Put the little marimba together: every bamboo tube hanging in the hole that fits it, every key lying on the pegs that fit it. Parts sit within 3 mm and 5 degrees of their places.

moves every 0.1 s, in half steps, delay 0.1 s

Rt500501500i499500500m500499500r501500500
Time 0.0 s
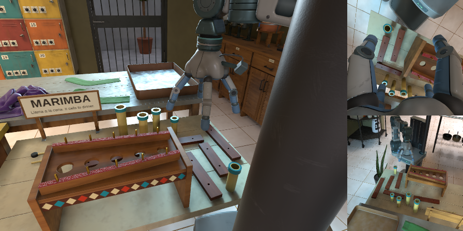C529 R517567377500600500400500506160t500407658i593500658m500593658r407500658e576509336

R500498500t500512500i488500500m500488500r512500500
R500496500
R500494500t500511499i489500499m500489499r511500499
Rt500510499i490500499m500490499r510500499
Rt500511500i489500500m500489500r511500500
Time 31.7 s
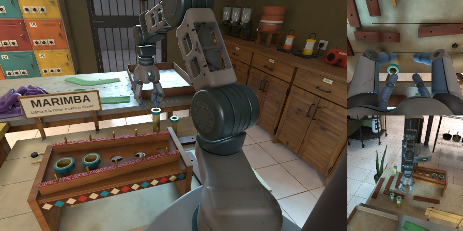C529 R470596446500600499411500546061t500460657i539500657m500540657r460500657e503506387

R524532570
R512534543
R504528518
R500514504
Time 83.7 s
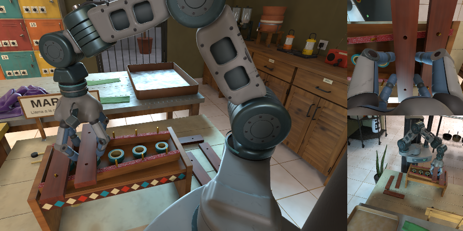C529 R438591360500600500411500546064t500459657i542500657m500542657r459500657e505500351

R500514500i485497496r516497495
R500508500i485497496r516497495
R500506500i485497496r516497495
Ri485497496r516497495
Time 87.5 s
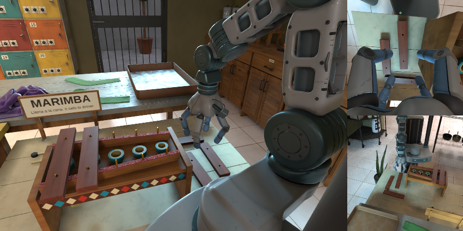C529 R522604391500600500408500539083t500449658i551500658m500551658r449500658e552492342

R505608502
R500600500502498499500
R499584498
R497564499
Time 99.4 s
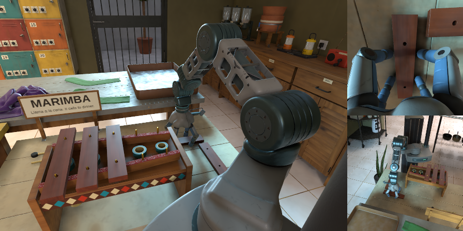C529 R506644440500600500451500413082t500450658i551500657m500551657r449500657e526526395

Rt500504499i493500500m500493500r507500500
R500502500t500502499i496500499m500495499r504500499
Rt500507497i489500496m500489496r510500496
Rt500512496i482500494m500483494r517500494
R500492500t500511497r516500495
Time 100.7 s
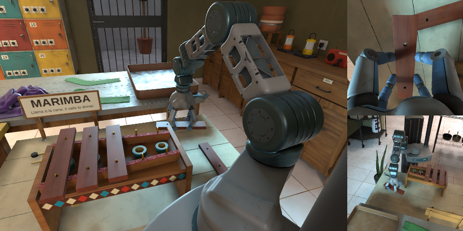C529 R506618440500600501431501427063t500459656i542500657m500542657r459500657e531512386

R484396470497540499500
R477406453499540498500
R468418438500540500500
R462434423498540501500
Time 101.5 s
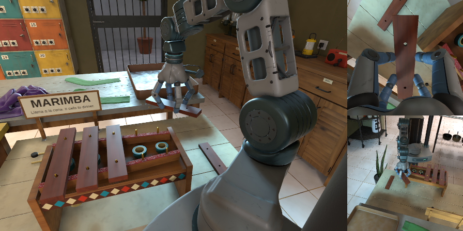C529 R495586418500600501403500476063t500459656i542500657m500542657r459500657e534494363

R452486401498540501500t500509498i485499496r515499496
R451488399498538501500i485499496r515499496
R449488400497538499500i485499496r515499496
R451490399498540501500i485499496r515499496
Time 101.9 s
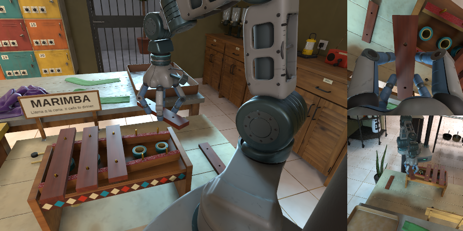C529 R485583397500600501400500505064t500459656i542500657m500542657r459500657e535491353

R451496399498540501500i485499496r515499496
R454504406498536501500i485499496r515499496
R459516422497534499500i485499496r515499496
R472524447498526501500i484499496r515499496
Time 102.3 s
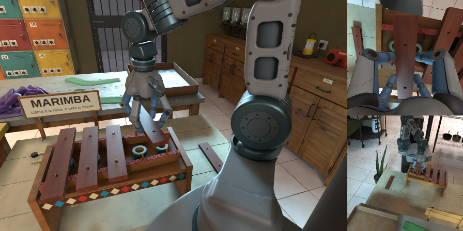C529 R475582377500600501406500533064t500459656i542500657m500542657r459500657e536489348

R486530473498516501500i484498495r515498496
R496524491498508501500i484498495r515498496
Ri484498495r515498496
R500502500500500500500i485498496r515498496
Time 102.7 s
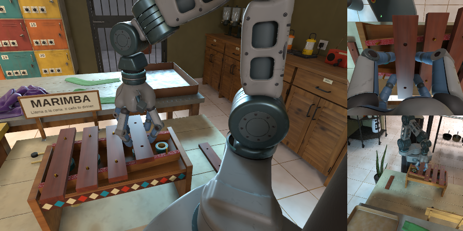C529 R471587370500600500411500546064t500459657i542500657m500542657r459500657e532490349

Ri485498496r515498496
Ri485498495r515498496
Ri484498495r515498496
R500506500i484498495r515498496
R500512500i485498496r515498496e497508497
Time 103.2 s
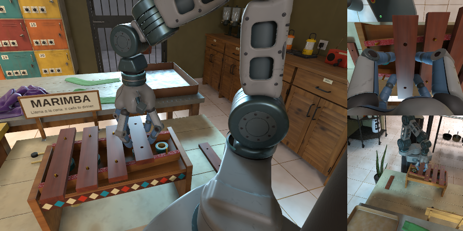C529 R471587370500600500411500546064t500459657i542500657m500542657r459500657e532490349

R500514500i485498496r515498496
R504514498i485498496r515498496
R500518500i485498495r515498496
R500520500i484498495r515498496
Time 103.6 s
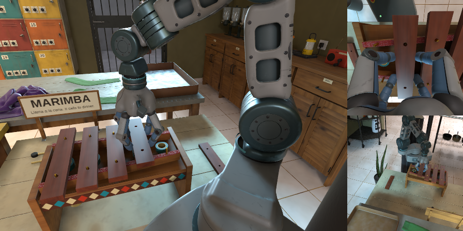C529 R472590370500600500411500546064t500459657i542500657m500542657r459500657e531491348

R500516500i484498495r515498496
R500512500i485498496r515498496
R500510500i485498496r515498496
R500506500i485497495r515497496
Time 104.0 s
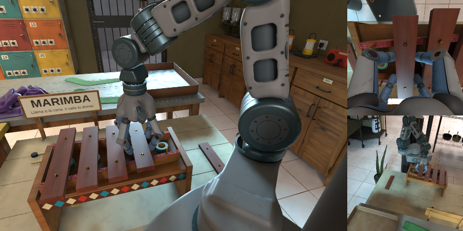C529 R471594370500600500411500546064t500459657i542500657m500542657r459500657e530491349

R500502500i484497495r515497496
Ri484497495r515497496
Ri485497496r515497496
Ri485497496r515497496
Ri485497496r515497496
Rt500505499i492499498m500492498r508499498
Rt500499500i499500500m500501500r499500500
R500502500t500498500i502500500m500502500r498500500
Rt500496500i504500500m500504500r496500500
Rt500493500i507500500m500507500r493500500
Rt500492500i508500500m500508500r492500500
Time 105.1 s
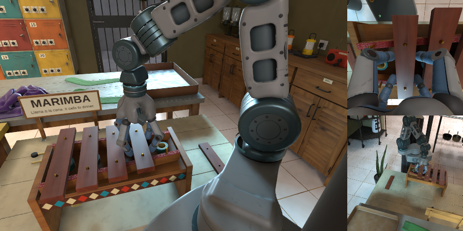C529 R471595370500600500411500546069t500456657i544500657m500544657r456500657e529491349

Rt500495501i505500501m500505501r494500501
Rr497500501
R500486500
R500464500
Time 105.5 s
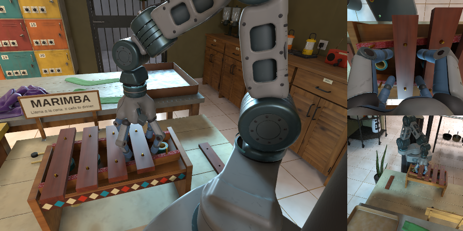C529 R472595370500600500411500546083t500449657i551500658m500551657r449500657e529491349

R512442508
R534428522
R561442539
R582472553
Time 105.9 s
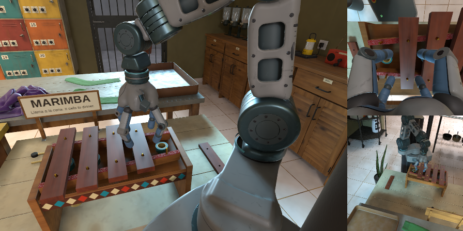C529 R474584372500600500411500546083t500449658i551500658m500551658r449500658e536490347

R594504559
R596524560
R596534560
R594538559502498499500
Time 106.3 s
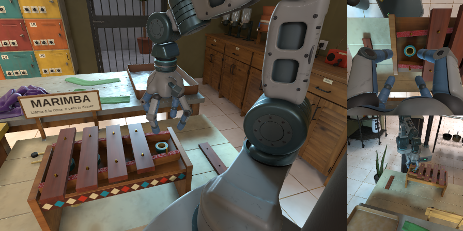C529 R493583383500600500411500546083t500449658i551500658m500551658r448500658e546489344

R592540560
R592540560
R592542560
R590548556
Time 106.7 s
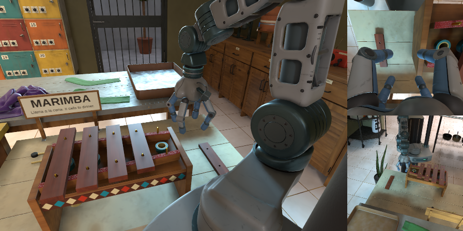C529 R512591396500600500411500545083t500449658i551500658m500551658r448500658e549490345

R585558554
R577570551e508526553
R566584545
R555594535
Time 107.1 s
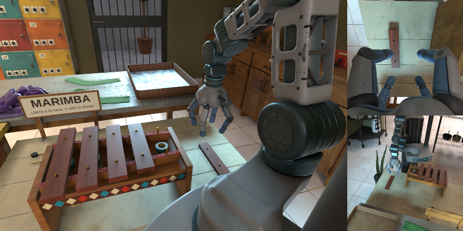C529 R530603407500600500411500545083t500449658i551500658m500551658r448500658e550493354

R537600525
R522600516
R510586509
R502566504
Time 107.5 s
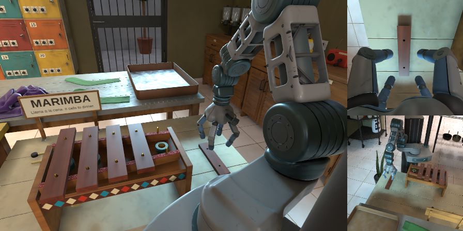C529 R539623412500600500411500545083t500449658i551500658m500551658r448500658e550501369

R498542501
hold
hold
hold
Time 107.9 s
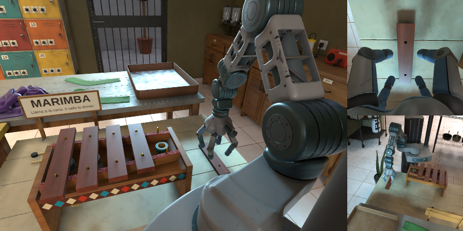C529 R540633413500600500411500545083t500449658i551500658m500551658r448500658e549506375

hold
R500526500
R499550498
R498552501
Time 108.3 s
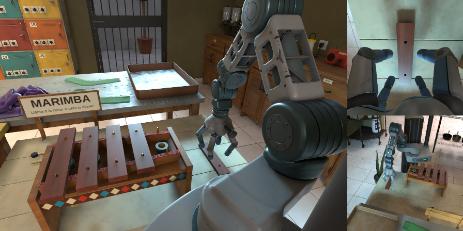C529 R540634413500600500411500545083t500449658i551500658m500551658r448500658e548507376

R500538500500500500500
R502524499e501522508
R500516500e500514504
Re499506503
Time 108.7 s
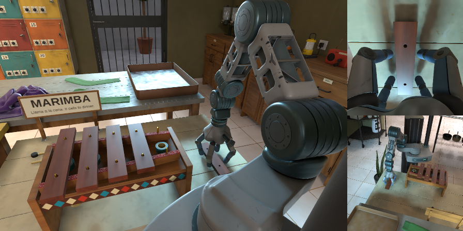C529 R540643413500600500411500545083t500449658i551500658m500551658r448500658e547513381

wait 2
Rr501500500
hold
Rt500512500i488500500m500488500r512500500
hold
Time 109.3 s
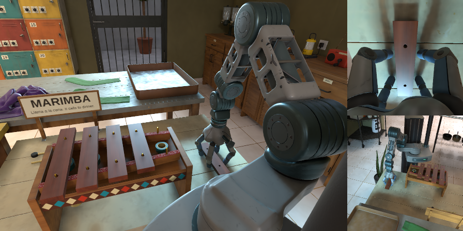C529 R539644413500600500411500545082t500449658i551500658m500551658r449500658e547514382

Rt500504500i496500500m500497500r504500500
Rt500504499i492500498m500492498r508500498
Rt500508497i485500496m500485496r514500496
Rt500512496i480500494m500480494r519500494
R500492500
